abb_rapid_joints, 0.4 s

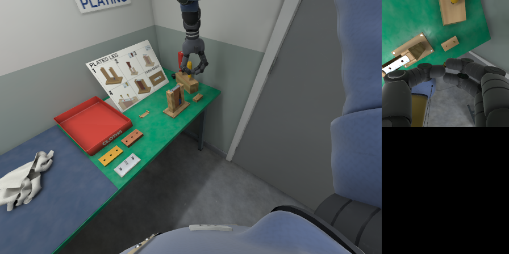R joints 123 22 -128 89 -70 28 -128, 861 -175 206, 1 -8 -100, 16 -98 8, 0, tips 0 -11 159, 15 9 161, -15 6 160. Torso joints 606. Base. Camera 133 -19 619, 64 -12 -76, -18 -98 0
MoveAbsJ [123.2,21.6,-128.5,88.8,-70.0,28.0,-128.2], vmax, fine, tool0;
g_MoveTo 0.0;
Set_thumb [0.0,-11.4,158.7];
Set_index [15.2,9.1,160.6];
Set_middle [-15.2,6.4,159.7];
Set_torso [606.5];
Set_base [0.0,0.0,0.0];

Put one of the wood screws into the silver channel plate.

MoveAbsJ [125.4,18.6,-125.7,93.0,-68.7,29.5,-136.9], vmax, fine, tool0;
Set_thumb [0.0,-9.8,157.9];
Set_index [15.2,5.5,158.8];
Set_middle [-15.2,6.3,159.7];
